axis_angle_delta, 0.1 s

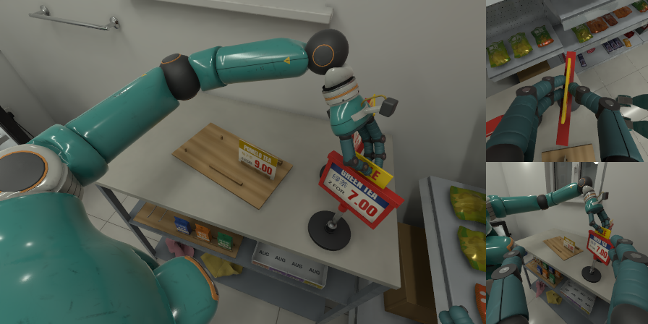R 321 -195 1170, 34 94 -7, 94 -33 8, 126, tips 0 -75 146, 12 74 147, -12 74 147. L 562 -7 1117, 14 -63 -76, -99 -13 -7, 2, tips 0 10 145, 12 -9 147, -12 -9 146. Base. Camera 176 -114 1487, 38 53 -76, 82 -57 1

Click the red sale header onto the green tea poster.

right position: 0.0 0.0 -0.1
left position: -0.1 0.1 1.3; rotation: 0.64 0.77 -0.03 0.2; gripper: 0.6; thumb: 0.0 0.2 -0.1; index: 0.0 -0.4 -0.1; middle: 0.0 -0.4 0.0
base: 0.0 0.0 0.0
